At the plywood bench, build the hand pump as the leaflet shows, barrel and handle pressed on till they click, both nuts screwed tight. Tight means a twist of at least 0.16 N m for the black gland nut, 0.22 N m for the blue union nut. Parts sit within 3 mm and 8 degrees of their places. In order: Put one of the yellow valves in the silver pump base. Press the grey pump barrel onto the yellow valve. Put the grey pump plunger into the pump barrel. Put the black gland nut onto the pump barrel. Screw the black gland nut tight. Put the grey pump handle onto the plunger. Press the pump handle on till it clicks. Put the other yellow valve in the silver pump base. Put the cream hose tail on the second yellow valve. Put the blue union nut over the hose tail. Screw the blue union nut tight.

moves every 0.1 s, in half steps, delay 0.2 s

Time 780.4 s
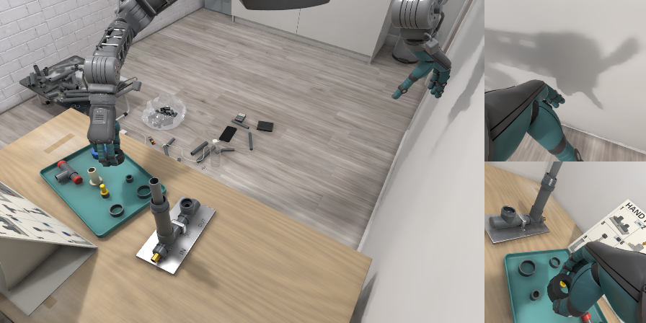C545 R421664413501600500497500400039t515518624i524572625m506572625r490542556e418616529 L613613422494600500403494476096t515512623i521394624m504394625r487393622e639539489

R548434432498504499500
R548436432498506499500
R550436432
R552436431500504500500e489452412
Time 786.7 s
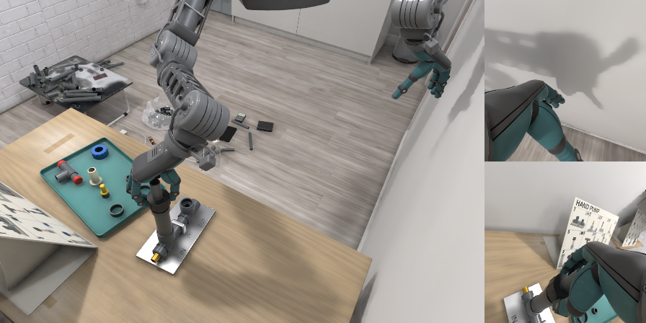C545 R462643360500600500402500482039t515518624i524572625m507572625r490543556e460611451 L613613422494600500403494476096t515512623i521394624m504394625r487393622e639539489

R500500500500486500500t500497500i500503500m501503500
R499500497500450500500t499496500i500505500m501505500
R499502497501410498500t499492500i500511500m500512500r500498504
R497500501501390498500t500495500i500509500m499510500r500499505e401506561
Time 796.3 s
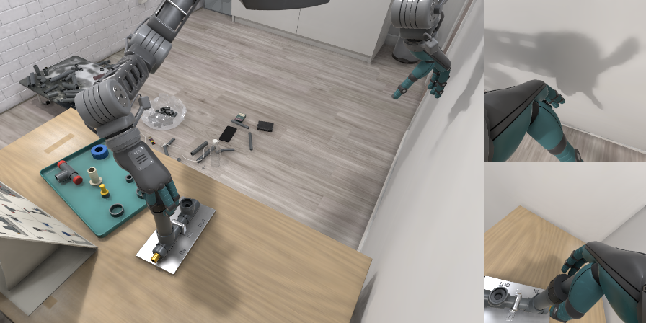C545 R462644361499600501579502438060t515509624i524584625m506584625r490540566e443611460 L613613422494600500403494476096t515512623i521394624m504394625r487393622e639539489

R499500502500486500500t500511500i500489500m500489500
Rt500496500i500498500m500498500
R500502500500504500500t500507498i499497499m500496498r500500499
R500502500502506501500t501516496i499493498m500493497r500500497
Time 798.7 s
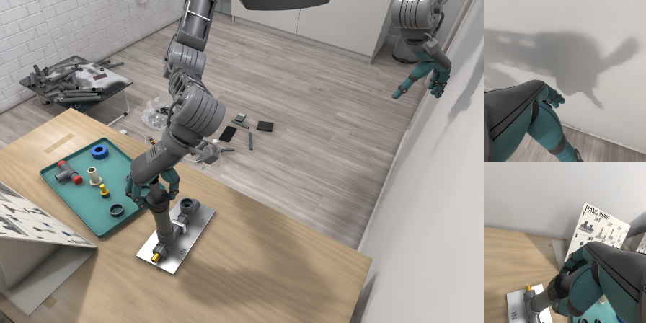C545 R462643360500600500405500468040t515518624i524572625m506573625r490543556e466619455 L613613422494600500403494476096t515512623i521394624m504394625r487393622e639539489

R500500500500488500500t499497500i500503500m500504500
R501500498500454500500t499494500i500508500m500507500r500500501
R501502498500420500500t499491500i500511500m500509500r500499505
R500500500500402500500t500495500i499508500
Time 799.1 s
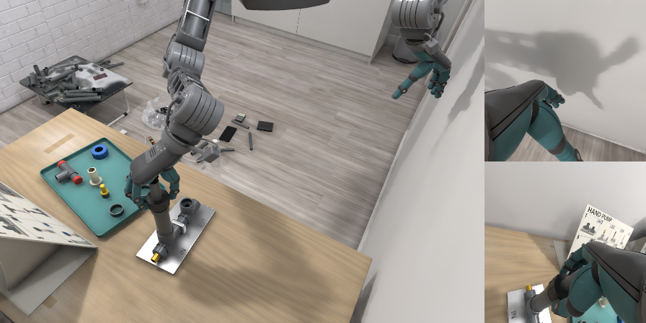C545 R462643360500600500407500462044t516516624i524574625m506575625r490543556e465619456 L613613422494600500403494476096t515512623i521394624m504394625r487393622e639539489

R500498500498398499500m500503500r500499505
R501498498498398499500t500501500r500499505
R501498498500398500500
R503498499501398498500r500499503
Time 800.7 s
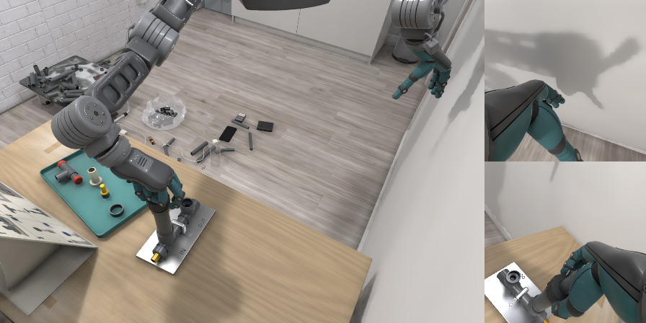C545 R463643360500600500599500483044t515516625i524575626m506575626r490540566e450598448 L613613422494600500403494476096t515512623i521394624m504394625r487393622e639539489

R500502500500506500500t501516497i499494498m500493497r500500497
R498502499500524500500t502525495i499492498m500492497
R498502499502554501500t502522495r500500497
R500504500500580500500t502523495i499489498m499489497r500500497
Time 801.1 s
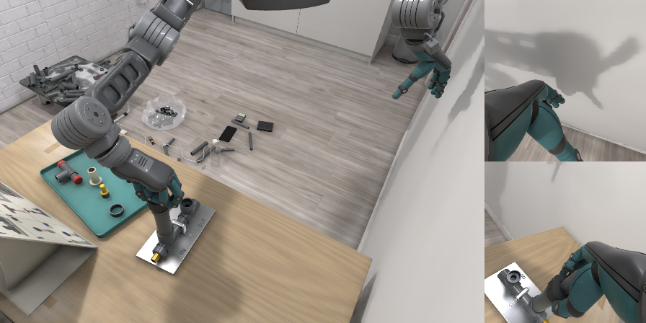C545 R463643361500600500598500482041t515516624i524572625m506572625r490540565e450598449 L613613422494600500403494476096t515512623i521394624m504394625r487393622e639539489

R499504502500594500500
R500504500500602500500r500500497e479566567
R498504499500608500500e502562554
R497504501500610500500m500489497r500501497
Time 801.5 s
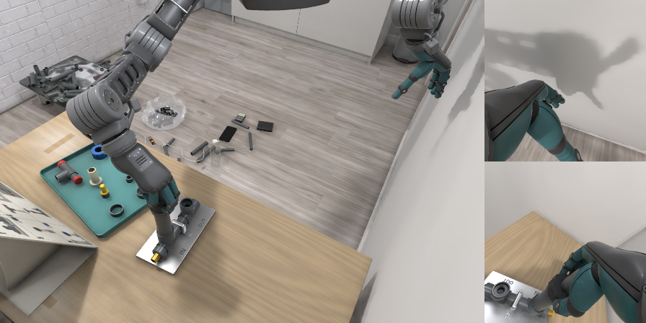C545 R463644360500600501577500436039t514518624i524572625m506572625r490540561e442610461 L613613422494600500403494476096t515512623i521394624m504394625r487393622e639539489

R497504501499612502500
R497504501499614502500
R499504502499614502500r500501499
R499504502502614501500
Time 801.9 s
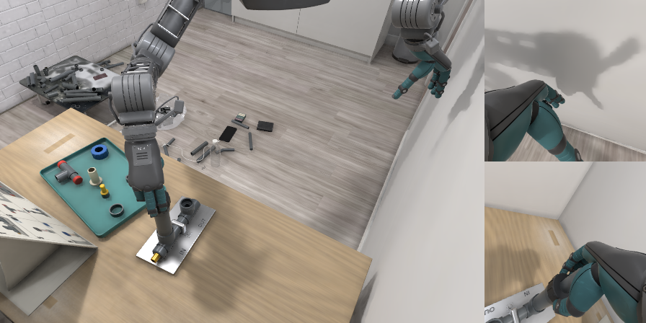C545 R462644360500600501509501400039t514518624i524572625m506572625r490541558e443621469 L613613422494600500403494476096t515512623i521394624m504394625r487393622e639539489

R497504501502616501500
R499504502501616503500r500501499
R499504502501614503500
R499504502502614501500
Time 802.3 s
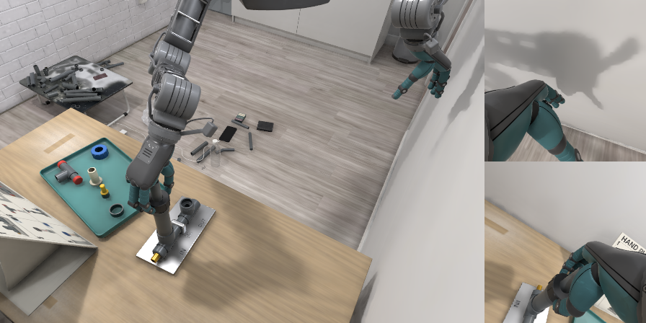C545 R462644360501600500433501426039t514518624i524572625m506572625r490542557e456624463 L613613422494600500403494476096t515512623i521394624m504394625r487393622e639539489

R501502503503582503500
R503502503503536503500
hold
R501502503502502501500t504522496
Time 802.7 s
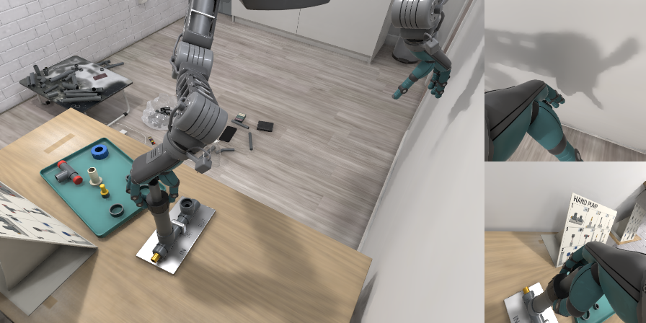C545 R462644360501600499400501491039t514518624i524572625m506572625r490543556e473616451 L613613422494600500403494476096t515512623i521394624m504394625r487393622e639539489

hold
hold
R499500502500496500500t503520496i498490498m500490497
R500500500500494500500t501509499i499495499m500496499
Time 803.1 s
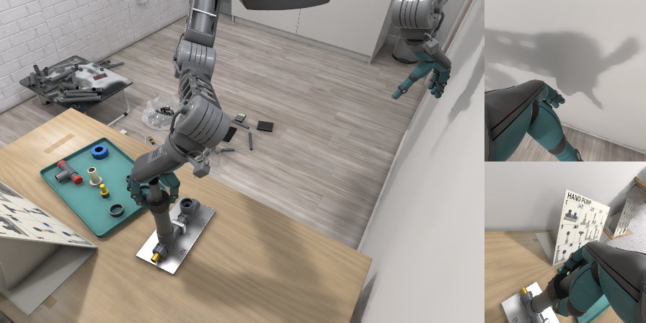C545 R462644360500600500400500495039t515518624i524572625m506572625r490543556e474615451 L613613422494600500403494476096t515512623i521394624m504394625r487393622e639539489

R500500500500494500500t499500500i500501500m500501500
R500500500500486500500t499498500i500503500m500503500
R499500497500450500500t499496500i500504500m500504500
R499502497500410500500t499491500i500510500m500511500r500499503
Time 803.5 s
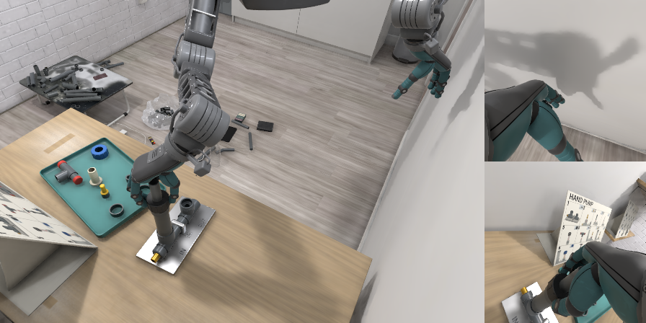C545 R462644360500600500400500492041t516517624i524573625m506573625r490543556e473615451 L613613422494600500403494476096t515512623i521394624m504394625r487393622e639539489

R499500502500390500500m500510500r500498506
R499500502500386500500t500497500m500506500r500497507e412526560
R501498498500386500500r500499506
R501498498500386500500r500500504
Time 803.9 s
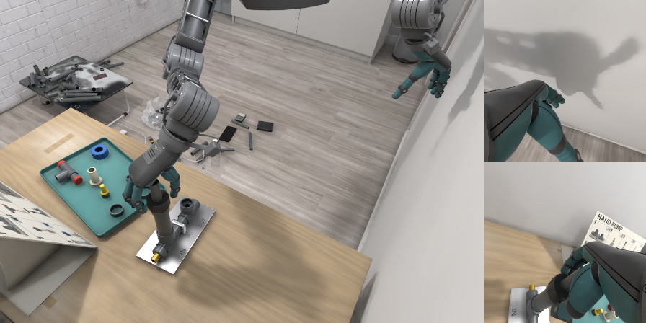C545 R462644360500600500419500442058t515509625i524582626m506583626r490541559e463623460 L613613423494600500403494476096t515512623i521394624m504394625r487393622e639539489

R503498499499386497500
R503498499499388497500
R501498498499390497500r500500501
R501498498499390497500
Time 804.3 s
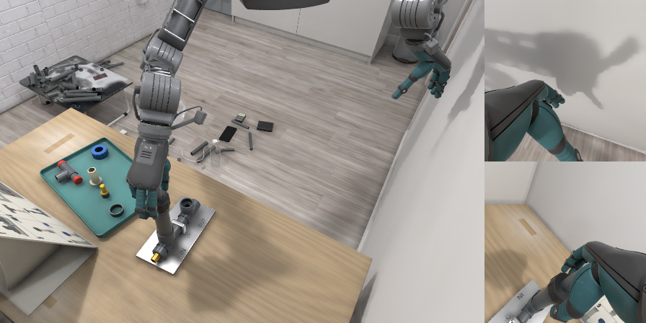C545 R462644360499600501488501401060t515510625i524584625m506584625r490540565e447623469 L613613423494600500403494476096t515512623i521394624m504394625r487393622e639539489

R500498500501392498500
R500498500501392498500
R501496498500400496500
R501496498499412497500
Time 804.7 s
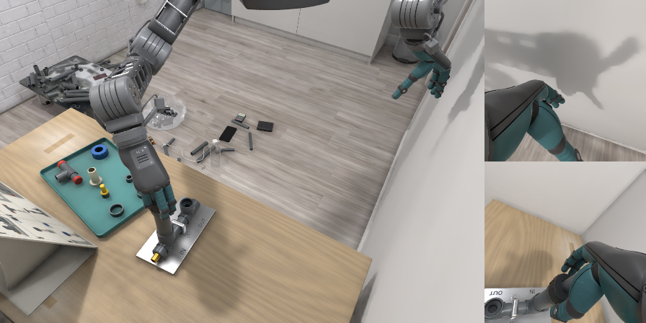C545 R463644361499600501562501422060t515510625i524584625m506584625r490540566e442615464 L613613423494600500403494476096t515512623i521394624m504394625r487393622e639539489

R502498501500424500500t500506500i500494500m500494500
R501498503500448500500t500512500i500488500m500488500
R502498501500474500500i500488500m500488500
Rt500500499i499500500m500500499
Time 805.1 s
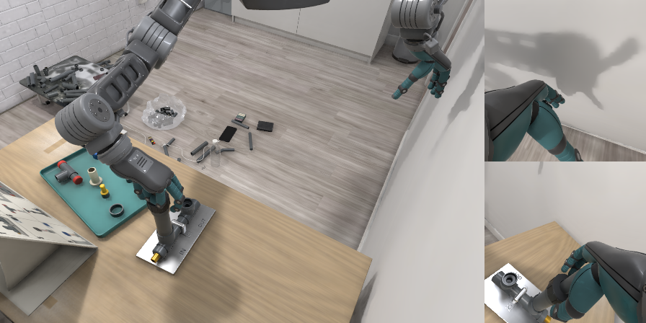C545 R463644360500600500597500476057t515511625i524583625m506583626r490540566e449601450 L613613422494600500403494476096t515512623i521394624m504394625r487393622e639539489

R500502500502502501500t500505499i499501500m500501499r500500499
R500502500502506501500t501514498i499497499m500497498r500500497
R500500500500512500500t501519497i499492499m500492498
R500502500499536502500r500500497
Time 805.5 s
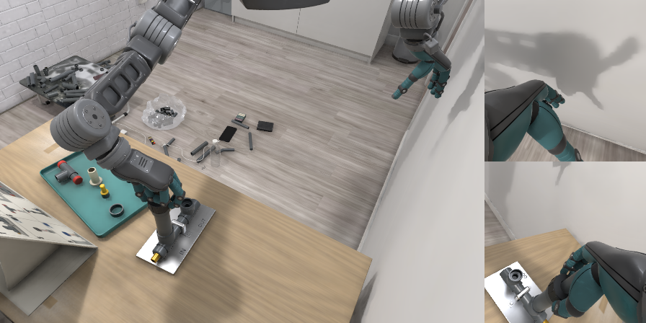C545 R463644361500600500599500487045t515516624i523576626m506576625r490540566e452596447 L613613422494600500403494476096t515512623i521394624m504394625r487393622e639539489

R500502500500564500500t502520495i499488498m500488497r500500497
R498504499500582500500t502520495m500487497
R498504499500594500500r500500497e464568572
R498504499498604499500e480566565
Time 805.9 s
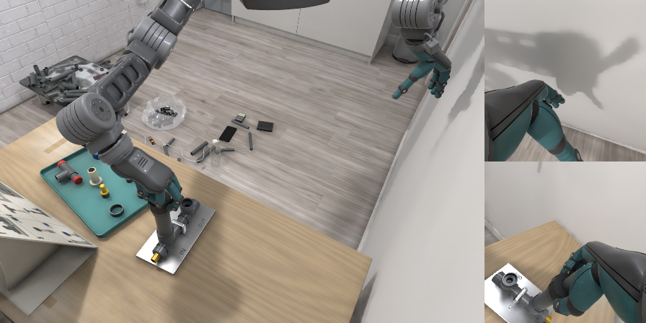C545 R463644360499600500593501462040t515520624i523575625m506575625r490540562e447605454 L613613422494600500403494476096t515512623i521394624m504394625r487393622e639539489

R497504501498608499500t502521496r500501497e507566553
R497504501500610500500
R497504501500614500500
R497504501499614502500m499489497r500501498
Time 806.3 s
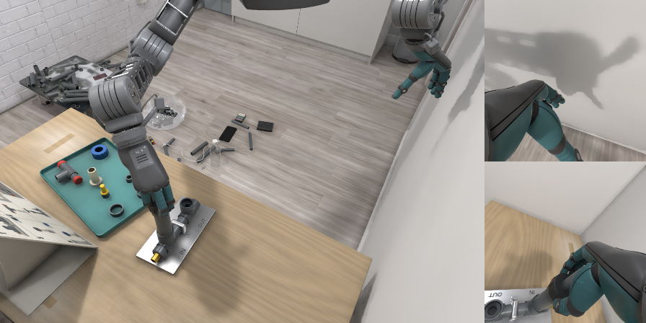C545 R463644360500600500545500411040t515519624i524574625m506574625r490541559e443618467 L613613422494600500403494476096t515512623i521394624m504394625r487393622e639539489

R497504501501616503500
R497504501501616503500
R497504501501616503500
R497504503501608503500
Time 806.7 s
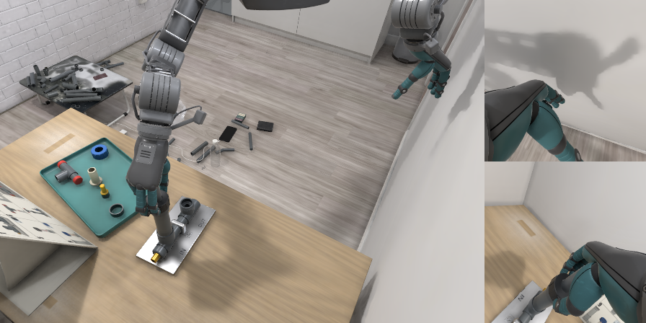C545 R462644360501600500466501406040t515519624i523574625m506574625r490542556e451625467 L613613422494600500403494476096t515512623i521394624m504394625r487393622e639539489

R498502504501570503500
hold
hold
hold
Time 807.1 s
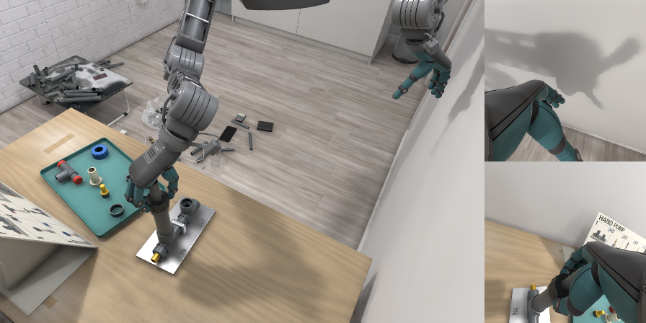C545 R462644360501600500413500451040t515519624i523574625m506574625r490542556e465623459 L613613422494600500403494476096t515512623i521394624m504394625r487393622e639539489

R500502500500498500500t502516497i499492499m500492498r500501500
R498500499500496500500t501506499i500497499m500497499
R497500501500494500500t500499500i500501500m500501500r500499500
R500500500500486500500t500497500i500503500m500503500r500499500
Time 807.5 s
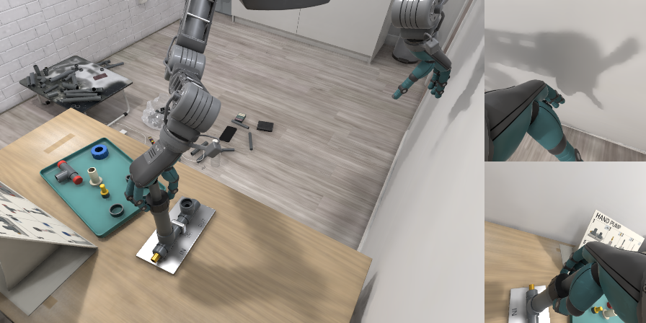C545 R462644360500600500412500452040t515519624i523574625m506574625r490542556e466622459 L613613422494600500403494476096t515512623i521394624m504394625r487393622e639539489

R500500500500450500500t499496500i500505500m500505500
R500500500500412500500t499491500i500510500m500510500r500499504
R498500499500390500500t500493500i500507500m500507500r500498506
R501498498500386500500t500496500r500498506
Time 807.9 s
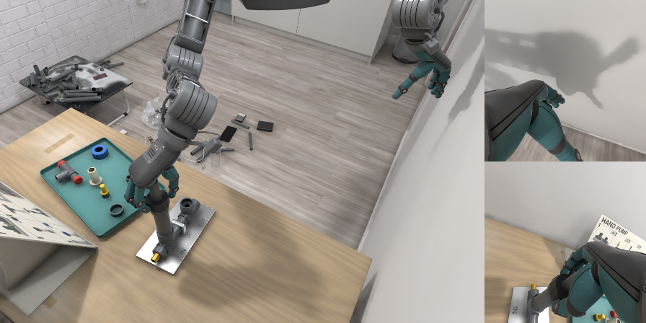C545 R462644360500600500422501438046t515516624i523577625m506577625r490542556e462624461 L613613422494600500403494476096t515512623i521394624m504394625r487393622e639539489

R503496499498386499500r500499506
R503498499499386497500r500500504
R500498500501386498500
R501496498499386497500r500501501
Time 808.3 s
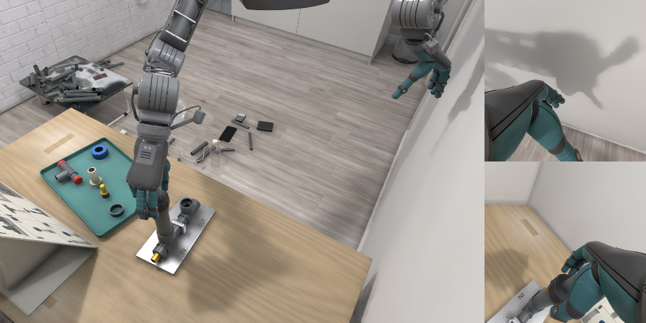C545 R462644360499600501490501400060t515509624i523584625m506584625r490540563e448624469 L613613422494600500403494476096t515512623i521394624m504394625r487393622e639539489

R501496498499388497500
R500498500499390497500r500500501
R502498501499400497500
R501498498501414498500
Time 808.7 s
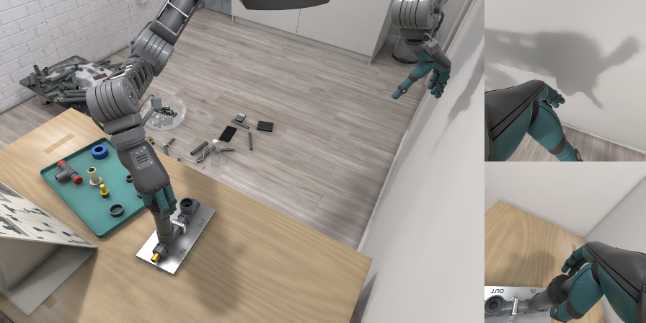C545 R462644361499600501566501425060t515509624i523584625m506584625r490540565e443615463 L613613422494600500403494476096t515512623i521394624m504394625r487393622e639539489

R502498501500428500500t500507500i500493500m501493500
R502496501500452500500t500512500i500488500m501488500
R499500502500478500500t500512500i500488500m500488500
Rt500501500i500501500m500502500
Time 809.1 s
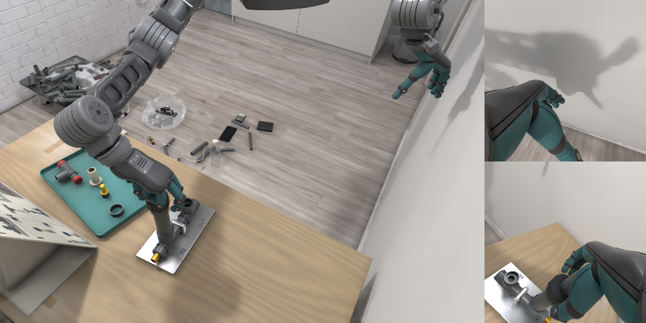C545 R463644360500600500598500480057t515510625i523582625m506583625r490540566e450600449 L613613422494600500403494476096t515512623i521394624m504394625r487393622e639539489

R500500500502502501500t501506499i500501500m500502500r500500498
R500500500502506501500t501514497i499496498m500497498r500500497
R501502498500512500500t502518496i499493498m500493498r500500497
R501502498499538502500i499493499r500500497
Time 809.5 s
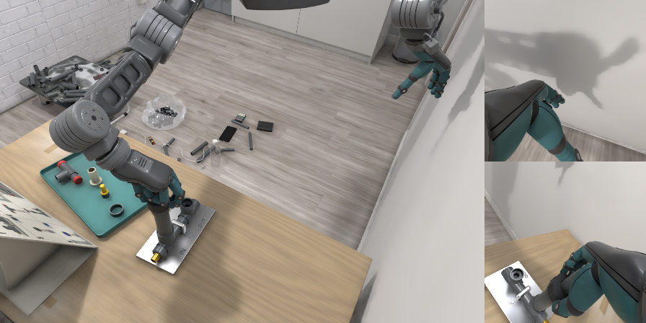C545 R462644361500600500599500489045t515517625i524576626m506577625r490540566e453596446 L613613422494600500403494476096t515512623i521394624m504394625r487393622e639539489

R500502500500564500500t502520496i499487498m499489498r500500497
R499502502500580500500t501519496r500500497
R497504501500594500500r500500497
R498504499498604499500r500501497e475566570
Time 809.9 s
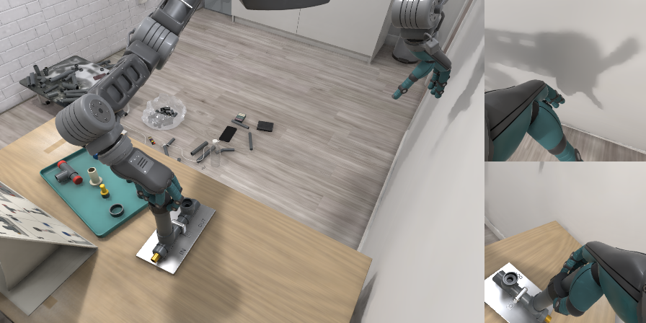C545 R463644360499600501593501464040t515521624i524575625m506576625r490540562e448605453 L613613422494600500403494476096t515512623i521394624m504394625r487393622e639539489

R497504501498608499500
R497504501500610500500
R497504501499612502500t503520495i499489498r500501498
R498504499499614502500
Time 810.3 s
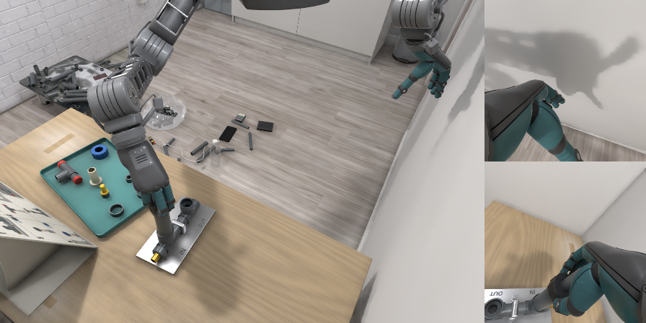C545 R463644360500600501546500411039t514520624i524574625m506574625r490541558e442618467 L613613422494600500403494476096t515512623i521394624m504394625r487393622e639539489

R497504501499614502500
R497504501501614503500r499501499
R497504501502616501500
R497504501502616501500
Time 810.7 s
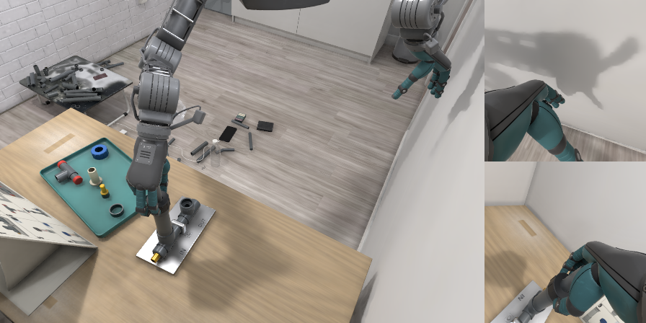C545 R462644360501600500468500405039t515520624i524574625m506574625r490542556e449624468 L613613422494600500403494476096t515512623i521394624m504394625r487393622e639539489

R497504501501614503500
R498502504503608503500
R500502504503570503500
hold
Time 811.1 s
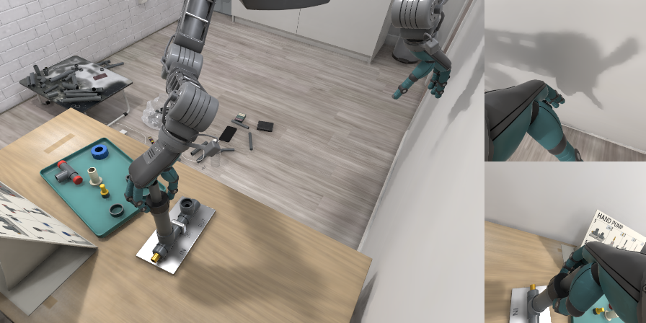C545 R462644360501600499408501460039t515519624i524574625m506574625r489543556e466621457 L613613422494600500403494476096t515512623i521394624m504394625r487393622e639539489

hold
hold
R500500500500498500500t500516497i499492499m501493498
R500500500500496500500t500505500i500497500m500498500
